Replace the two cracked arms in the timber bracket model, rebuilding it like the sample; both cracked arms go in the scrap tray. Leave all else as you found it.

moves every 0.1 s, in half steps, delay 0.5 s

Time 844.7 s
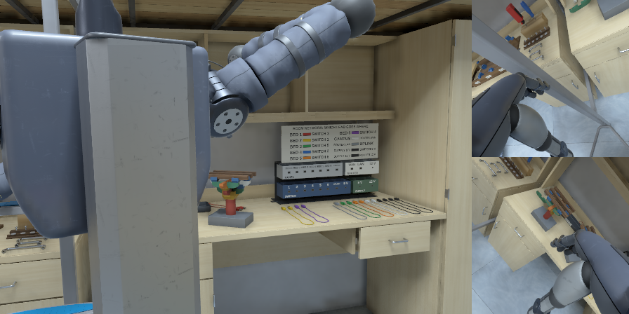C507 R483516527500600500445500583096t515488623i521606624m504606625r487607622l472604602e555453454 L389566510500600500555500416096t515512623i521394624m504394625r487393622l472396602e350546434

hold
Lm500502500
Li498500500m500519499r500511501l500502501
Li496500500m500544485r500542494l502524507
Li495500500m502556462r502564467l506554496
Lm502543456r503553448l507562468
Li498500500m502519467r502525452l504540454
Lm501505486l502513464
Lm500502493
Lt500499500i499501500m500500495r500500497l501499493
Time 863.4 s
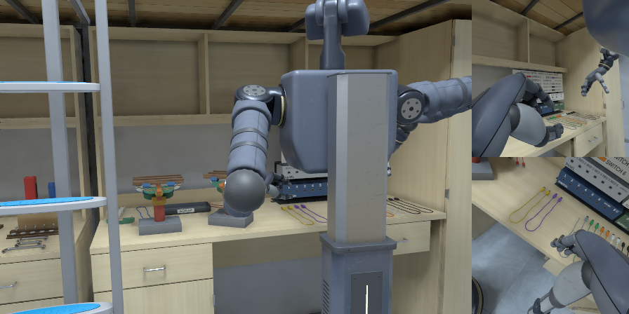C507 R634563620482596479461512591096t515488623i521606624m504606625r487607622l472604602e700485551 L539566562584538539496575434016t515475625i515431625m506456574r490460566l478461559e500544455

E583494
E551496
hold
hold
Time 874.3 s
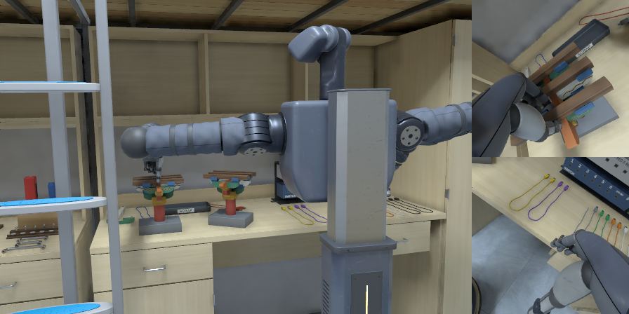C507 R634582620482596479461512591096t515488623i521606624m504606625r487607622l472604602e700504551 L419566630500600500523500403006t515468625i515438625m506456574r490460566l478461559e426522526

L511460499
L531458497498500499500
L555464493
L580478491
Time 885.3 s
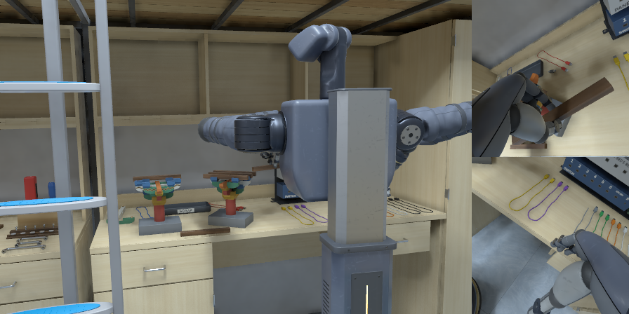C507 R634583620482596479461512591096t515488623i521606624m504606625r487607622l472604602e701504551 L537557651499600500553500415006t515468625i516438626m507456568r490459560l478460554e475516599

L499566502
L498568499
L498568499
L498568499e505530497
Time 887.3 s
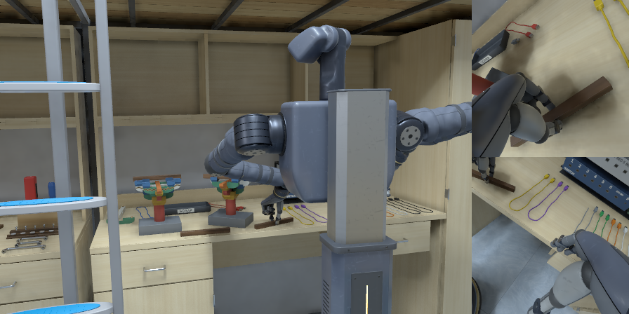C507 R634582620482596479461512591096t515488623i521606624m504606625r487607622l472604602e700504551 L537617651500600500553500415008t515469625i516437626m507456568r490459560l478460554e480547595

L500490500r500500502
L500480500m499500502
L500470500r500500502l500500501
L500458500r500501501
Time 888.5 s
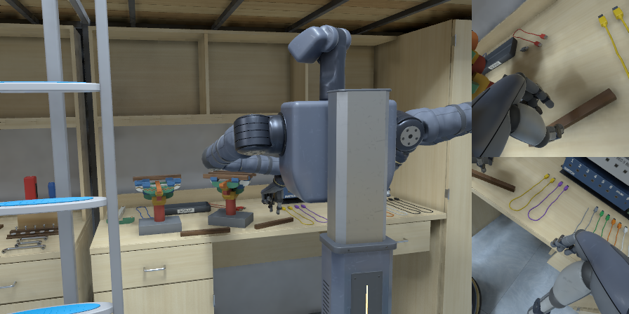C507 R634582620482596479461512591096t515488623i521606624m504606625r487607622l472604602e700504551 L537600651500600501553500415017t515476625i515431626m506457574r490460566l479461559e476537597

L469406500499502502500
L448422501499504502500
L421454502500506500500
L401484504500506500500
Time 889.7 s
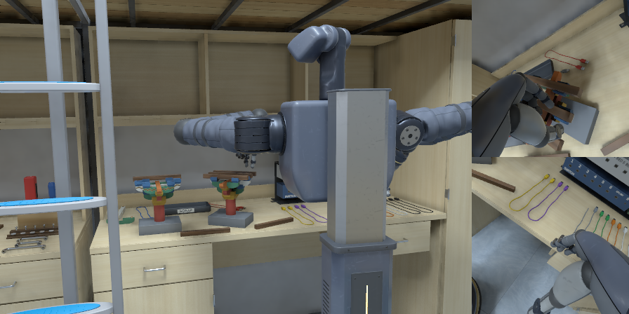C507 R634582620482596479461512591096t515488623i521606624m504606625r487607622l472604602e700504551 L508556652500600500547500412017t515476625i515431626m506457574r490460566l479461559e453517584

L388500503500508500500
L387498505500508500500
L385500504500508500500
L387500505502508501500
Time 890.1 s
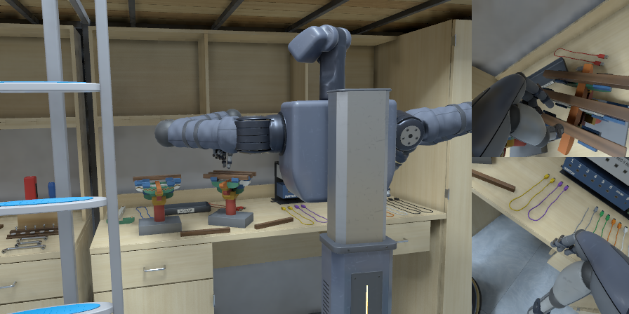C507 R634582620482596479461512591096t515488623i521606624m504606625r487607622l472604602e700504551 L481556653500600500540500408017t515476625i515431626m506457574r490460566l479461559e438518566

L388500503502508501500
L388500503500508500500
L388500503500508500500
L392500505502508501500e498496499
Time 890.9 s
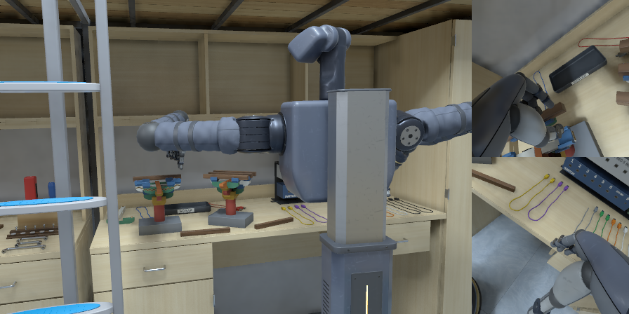C507 R634582620482596479461512591096t515488623i521606624m504606625r487607622l472604602e700504551 L432556654500600500529499404017t515476625i515431626m506457574r490460566l479461559e431519552

L494512501
hold
hold
hold
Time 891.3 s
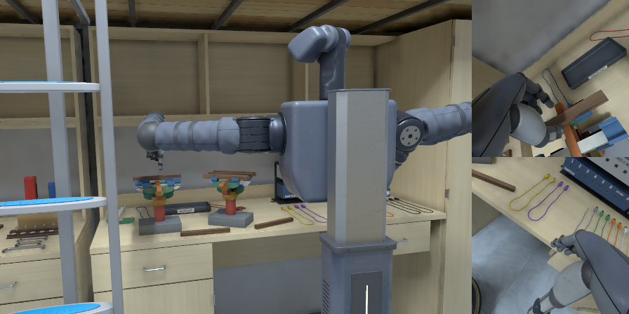C507 R634582620482596479461512591096t515488623i521606624m504606625r487607622l472604602e700504551 L415556655500600500524500403017t515476625i515431626m506457574r490460566l479461559e431519553

L501506498
L503514500499500502500
L501526498
L503530500t500494500i500505500
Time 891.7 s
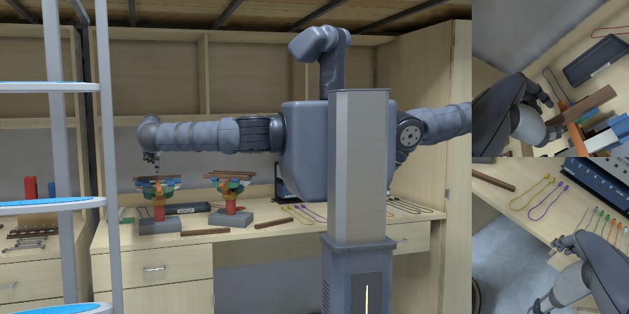C507 R634582620482596479461512591096t515488623i521606624m504606625r487607622l472604602e700504551 L413559655500600500523500403017t515476625i515431626m506457574r490460566l479461559e431520553

L500526500t500493500i500506500
L500518500i500506500
L500510500t500494500i501507500
Lt500494500i501507500
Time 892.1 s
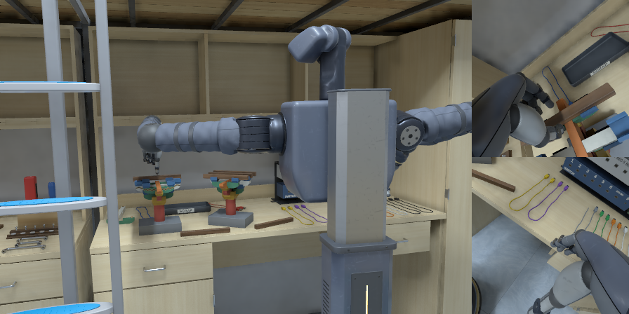C507 R634582620482596479461512591096t515488623i521606624m504606625r487607622l472604602e700504551 L413562655500600499523500403017t515476625i515431626m506457574r490460566l479461559e431521553

Li500503500
Lt500495498i500506498r500500499
Lt500494497i501507497m500500497r500500497l501499498
R500500500
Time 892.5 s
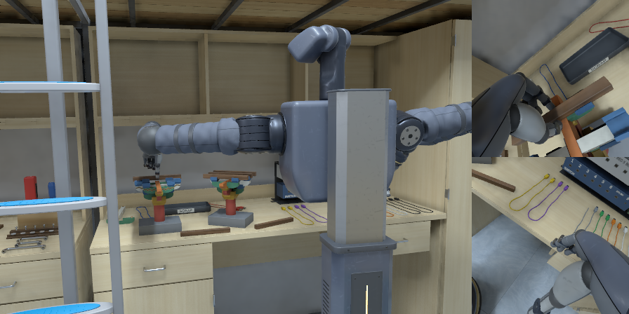C507 R634582620482596479461512591096t515488623i521606624m504606625r487607622l472604602e700504551 L413566655500600500523500403007t515469625i515437626m506457574r490460566l479461559e431522553

L500498500r500500497l501500497
L501492498i501505499m500500497r500500497l500500498
L501484498
L503474500
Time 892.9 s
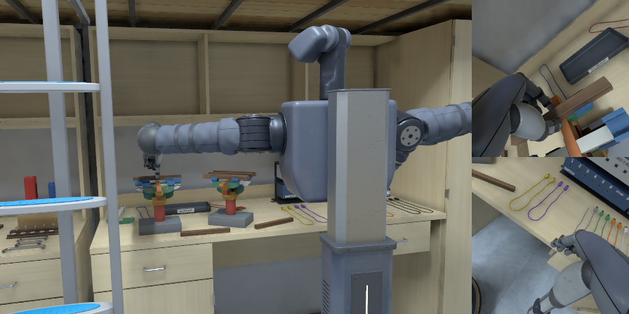C507 R634582620482596479461512591096t515488623i521606624m504606625r487607622l472604602e700504551 L413566655500600500523500403005t515468625i515438626m506457574r490460566l479461559e431522553

L509464502500498500500t501495499m500500497r500499498l500499498
L529462506500494500500
L554464511500490500500
L581474515500484500500e503482513
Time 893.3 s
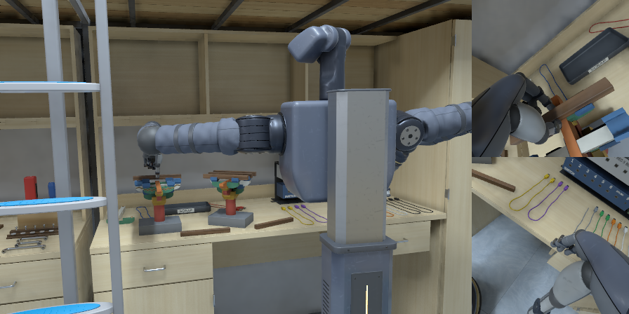C507 R634582620482596479461512591096t515488623i521606624m504606625r487607622l472604602e700504551 L413565655500600499523500403005t515468624i516439626m506457570r490460562l479461556e431522553

L600486518500482500500
L607494521500480500500
L607500521500480500500
L607500521500480500500
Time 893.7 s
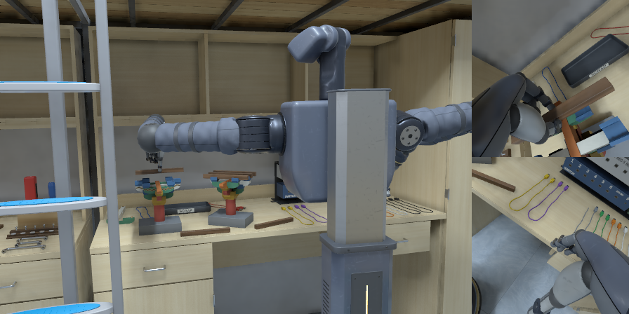C507 R634582620482596479461512591096t515488623i521606624m504606625r487607622l472604602e700504551 L417558656500600500526500404005t515468624i516439626m506456567r490459560l478460554e431520553

L608500520498478499500
L608500520498478499500e534494562
L608500520500480500500e543490564
L608498520500480500500e549492566
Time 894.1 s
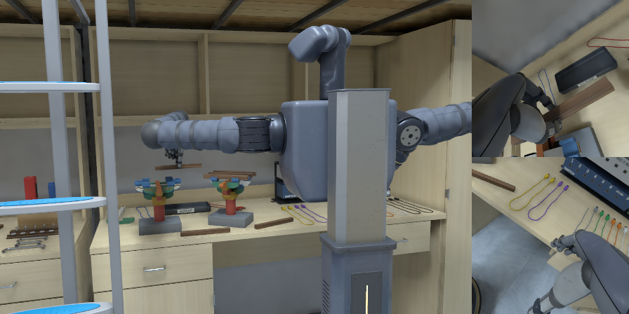C507 R634582620482596479461512591096t515488623i521606624m504606625r487607622l472604602e700504551 L438555660499600500539500408005t515468624i516439626m506456567r490459560l478460554e433518557

L608498520500480500500e555496566
L608500520500480500500e563496568
L607502521500480500500e570494566
L607500521500478500500
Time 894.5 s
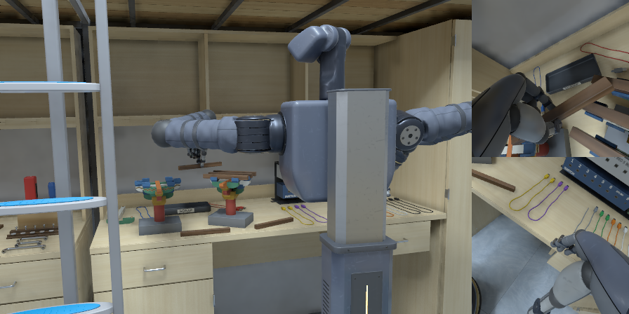C507 R634583620482596479461512591096t515488623i521606624m504606625r487607622l472604602e700504551 L464556664499600500555500416005t515468624i516439626m506456567r490459560l478460554e441517572

L608498520500478500500
L610498521500480500500
L608500520500480500500
L608500520501480498500e607492547
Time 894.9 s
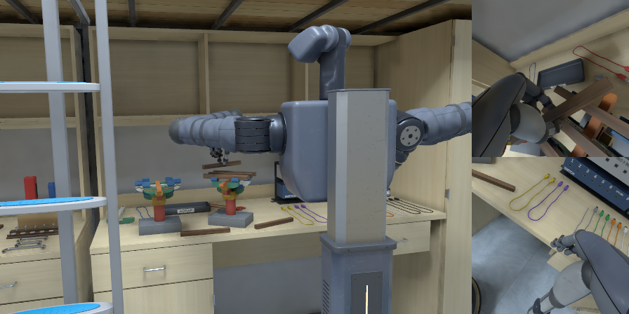C507 R634583620482596479461512591096t515488623i521606624m504606625r487607622l472604602e700504551 L488556669499600500567500425005t515468624i516439626m506456567r490459560l478460554e455516586

L606502520501480498500e607492537
L597506518500482500500e612496531
L587516515500484500500
L559534510500490500500
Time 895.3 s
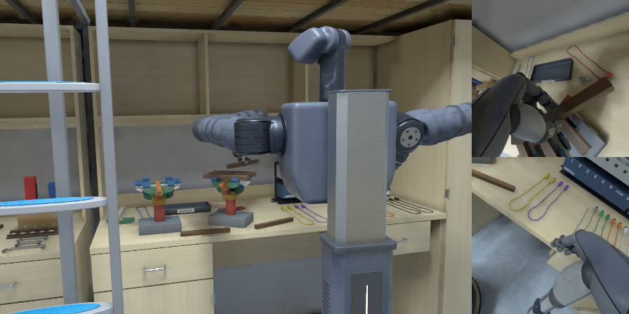C507 R634582620482596479461512591096t515488623i521606624m504606625r487607622l472604602e700504551 L511555673499600500578500437005t515468624i516439626m506456567r490459560l478460554e475516599

L530548507501494498500
L507564501
L500566500
L497568500
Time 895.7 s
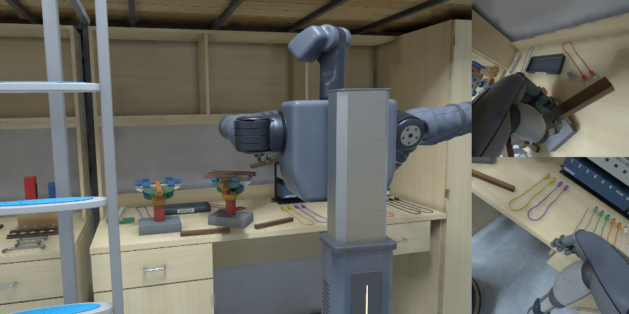C507 R634583620482596479461512591096t515488623i521606624m504606625r487607622l472604602e700504551 L530557677500600500585500447005t515468624i516439626m506456567r490459560l478460554e493514605

L500568500e506532499
L500566500e507530498
L501566498e507528498
L498568499
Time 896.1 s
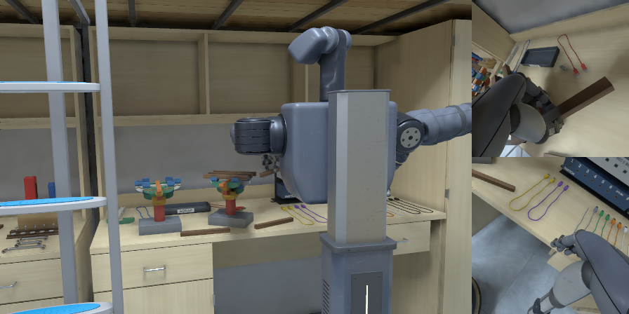C507 R634582620482596479461512591096t515488623i521606624m504606625r487607622l472604602e700505551 L536570678500600500587500451005t515468624i516439626m506456567r490459560l478460554e503522606

L500566500
L500566500t502494499i500506498
L498566499
L498564499
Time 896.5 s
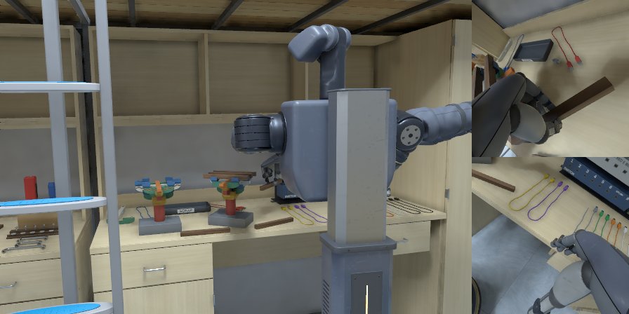C507 R634582620482596479461512591096t515488623i521606624m504606625r487607622l472604602e700504551 L536582678500600500587500451005t515468624i516439626m506456567r490459560l478460554e504527605

L500560500
L500546500
L500528500
L500512500
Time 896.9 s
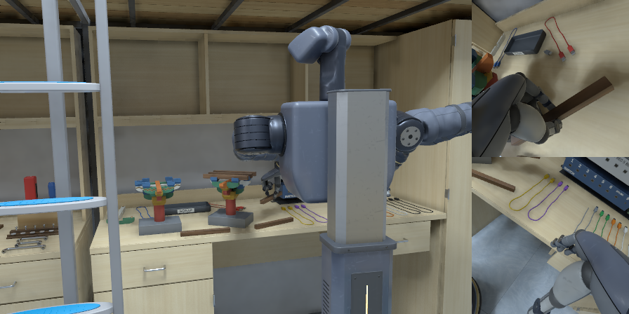C507 R634582620482596479461512591096t515488623i521606624m504606625r487607622l472604602e700504551 L536599678500600500587500450005t516468625i515439626m506456567r490459560l478460554e507537604

hold
Lt500494498
hold
L498500499
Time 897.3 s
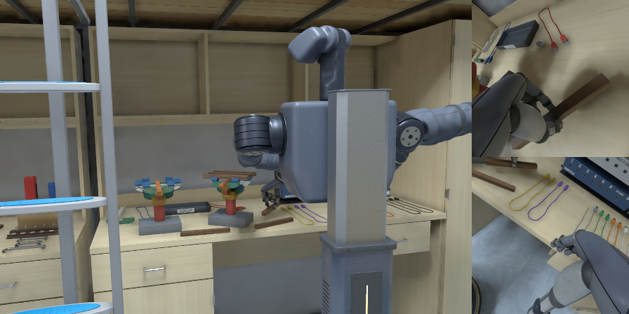C507 R634583620482596479461512591096t515488623i521606624m504606625r487607622l472604602e700504551 L536608678500600500587500450005t517468625i515439626m506456567r490459560l478460554e509541603

L498508499500504500500
L500518497497506500500
L500526497496508499500
L497528497495510496500t499496499i500504499
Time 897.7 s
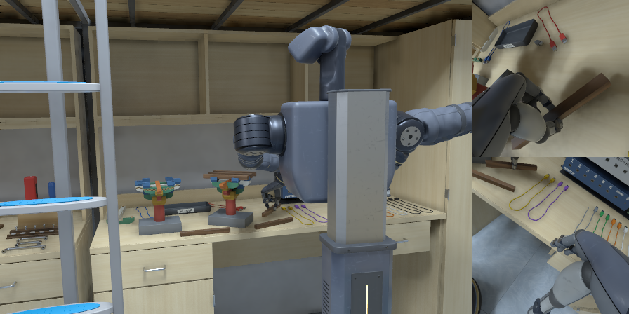C507 R634582620482596479461512591096t515488623i521606624m504606625r487607622l472604602e700504551 L536609678500600500587500450005t517468624i515439626m506456567r490459560l478460554e510542602

L497524497t500499500i500501500
L498518499t500501500i500499500
L500510500t501502500i500498500
Lt501503500i500497500
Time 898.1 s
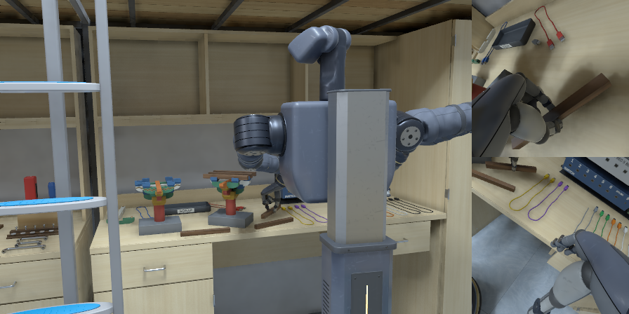C507 R634582620482596479461512591096t515488623i521606624m504606625r487607622l472604602e700504551 L536613677501600498585499447005t517468624i515439626m506456567r490459560l478460554e510544602

Lt500504500i499496500
L500500500t499505500i499494500m500500502r500500502l500500502
Lm500499504r500502503
Lt499502500r500502503
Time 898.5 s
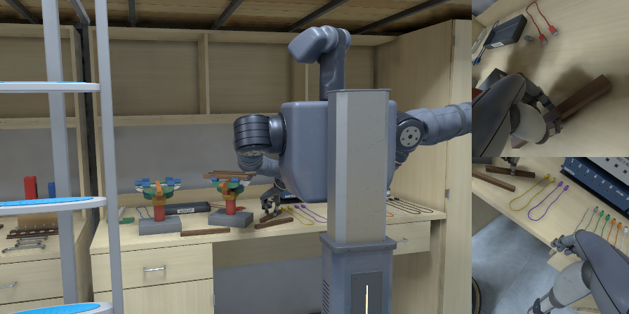C507 R634582620482596479461512591096t515488623i521606624m504606625r487607622l472604602e700504551 L536617677502600497583497445008t516470625i515438626m506456567r490459560l478460554e510546601

Lm500499503r500501503l500500502
L500498500t499500500m500500502
L500490500m500500502r500500502l500500502
L500482500m500500502r500500502e493484505
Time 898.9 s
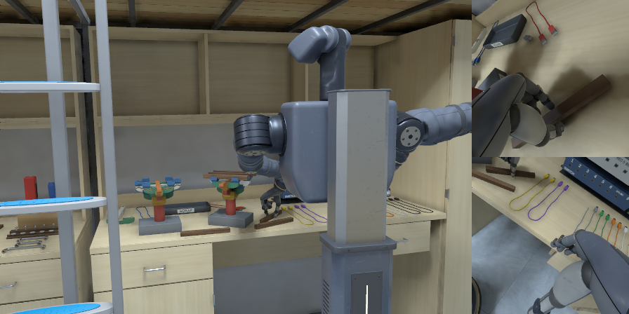C507 R634582620482596479461512591096t515488623i521606624m504606625r487607622l472604602e700504551 L536617677502600497583497445014t516474625i515433626m506457568r490459560l478460555e510546601

L498472499m500500502
L500460500r500499501l501501502
L500442500
L500424500m500500501l501501501
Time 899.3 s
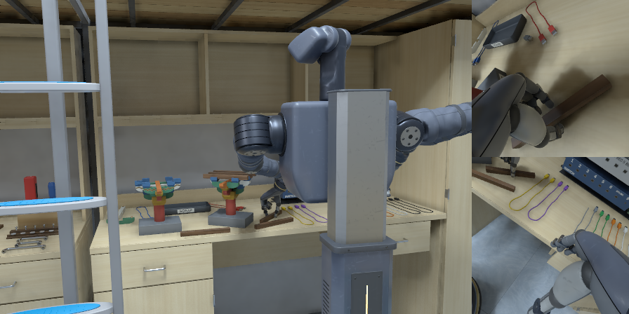C507 R634583620482596479461512591096t515488623i521606624m504606625r487607622l472604602e700504551 L536616677502600497583497445017t515475625i515431626m506456572r490461564l478460557e510545601

L500406500
L498396499499500502500
L500392500e485442509
L500390500e485436506
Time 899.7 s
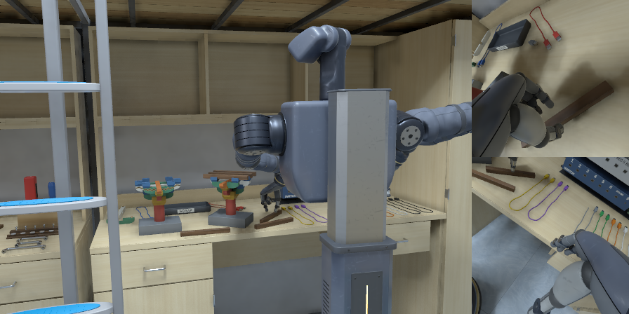C507 R634583620482596479461512591096t515488623i521606624m504606625r487607622l472604602e700504551 L536608677502600497583497445017t515475625i515431626m506456574r490460566l479460559e506541603

L498390499500502500500
L493394496500504500500t500503500i500497500
L478402489500510500500t500506500i500494500
L463416482500518500500
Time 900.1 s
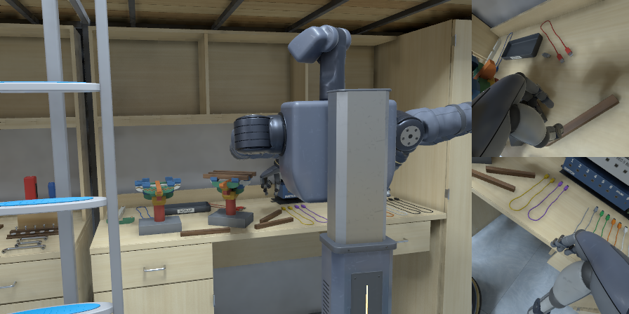C507 R634582620482596479461512591096t515488623i521606624m504606625r487607622l472604602e700504551 L536586677501600497583498445016t515475625i515431626m506456574r490460566l479461559e502530605

L444444474500526500500
L431472467500532500500e395484470
L425490462498536499500
L425494462500538500500
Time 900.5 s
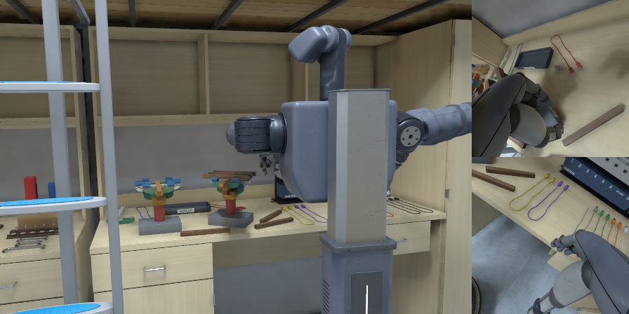C507 R634583620482596479461512591096t515488623i521606624m504606625r487607622l472604602e700504551 L534564676501600498581498442020t515478625i515428626m506456574r490460566l479461559e496519605

L425498462500538500500
L426498464500538500500
L424498463500536500500
L425496462501536498500e418498427
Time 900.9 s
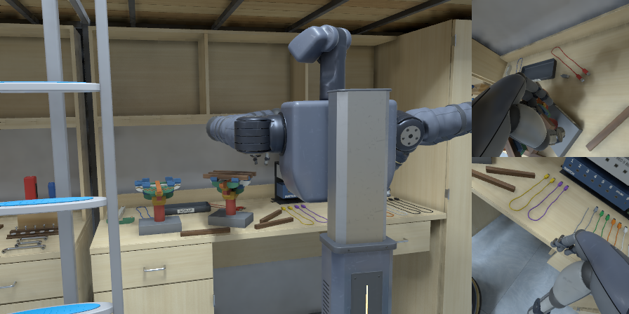C507 R634582620482596479461512591096t515488623i521606624m504606625r487607622l472604602e700504551 L523556671500600498569498427025t515481625i515425626m506456574r490460566l479461559e481515602

L424496463501538498500
L424496463500538500500
L425498462500536500500
L427496463500536500500
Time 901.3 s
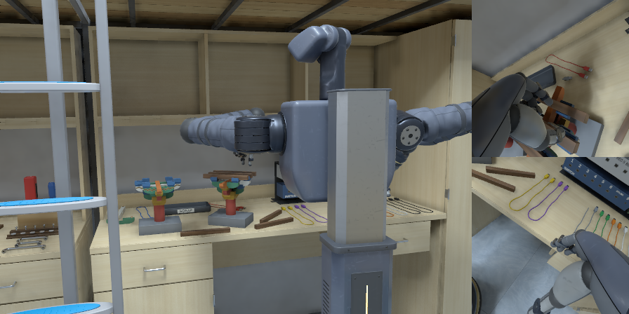C507 R634583620482596479461512591096t515488623i521606624m504606625r487607622l472604602e701504551 L504555662500600498543499410025t515481625i515425626m506456574r490460566l479461559e455517586

L424496463500538500500
L424496463500538500500
L430498465501534498500
L439498470501530498500
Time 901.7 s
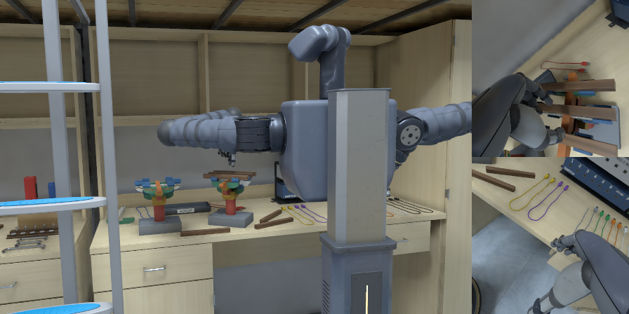C507 R634582620482596479461512591096t515488623i521606624m504606625r487607622l472604602e701504551 L490554655500600499519499402025t515481625i515425626m506456574r490460566l479461559e443517573

L455498479500522500500
L472500487500514500500
L487500494500508500500
hold
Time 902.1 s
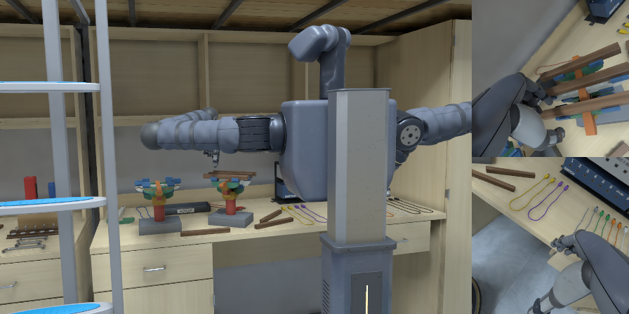C507 R634582620482596479461512591096t515488623i521606624m504606625r487607622l472604602e701504551 L473553646500600500489500401025t515481625i515425626m506456574r490460566l479461559e431519553

hold
hold
B503500504
B512500514
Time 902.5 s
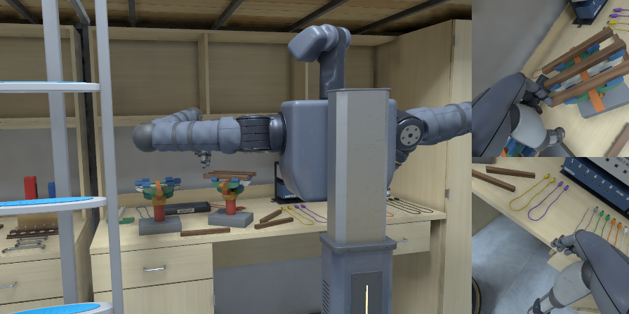C507 R634582620482596479461512591096t515488623i521606624m504606625r487607622l472604602e701504551 L466553643500600500478501402025t515481625i515425626m506456574r490460566l479461559e429519547

B526501530
R496502507 L496504505 B539502545
B550502556
L494506506 B557503563
L496502501 B561504570
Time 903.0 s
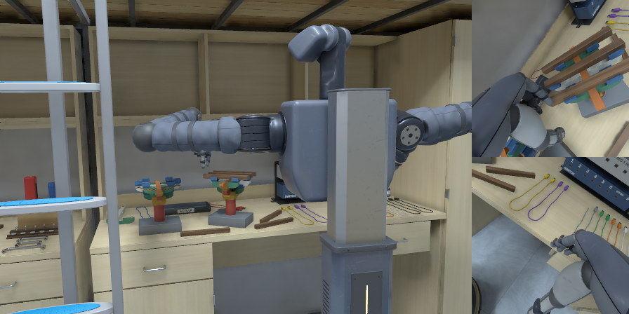C507 R633582621482596479460512591096t515488623i521606624m504606625r487607622l472604602e700504555 L465553642500600500478500402025t515481625i515425626m506456574r490460566l479461559e428519546

R497500500 L497500497500498500500 B562504573
L498500497 B561504568
B556503562
B548503553
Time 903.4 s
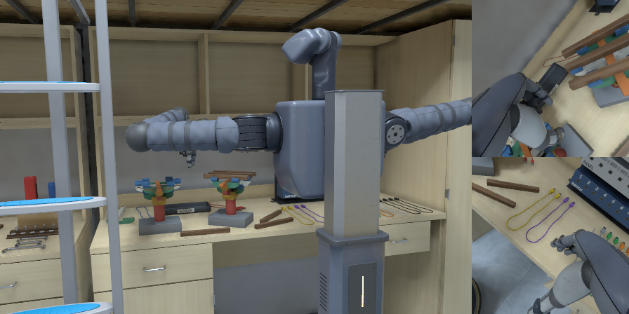C507 R614582647485596477448512584096t515488623i521606624m504606625r487607622l472604602e687504595 L444553645500600500492500400025t515481625i515425626m506456574r490460566l479461559e421519544

B537502542
R505496493 L504496496 B524501527
B510501511
L508494499
